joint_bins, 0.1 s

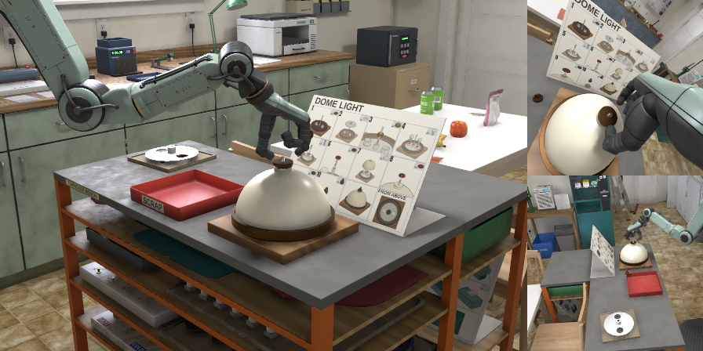R joints 23 18 94 17 -79 -26, 654 -164 192, 0 0 -100, 100 8 0, 34, tips 21 20 134, 21 93 135, 8 53 89, -13 48 80. Torso joints 836. Base. Camera 147 -1456 606, 32 90 -31, 94 -33 -1

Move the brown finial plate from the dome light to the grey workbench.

128 127 125 128 132 127 75 128 128 128 128 128 128 128 128 128 128 128 128 128 128 128 128
